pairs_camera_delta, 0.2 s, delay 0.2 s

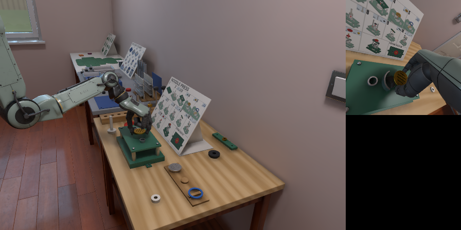R -150 69 1111, -2 92 40, 99 6 -9, 31, tips 19 20 149, 19 89 150, 8 52 81, -13 49 73. Base. Camera 1397, 3 -91 -40

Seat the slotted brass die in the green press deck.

position x=-4 y=-3 z=+6 rotation rx=+0.6 ry=-11.9 rz=-5.3 grip=-15 thumb thumb_x=+0 thumb_y=+11 thumb_z=-1 index index_x=+1 index_y=-11 index_z=-1 middle middle_x=+0 middle_y=+1 middle_z=-4 ring ring_x=+0 ring_y=+2 ring_z=-5
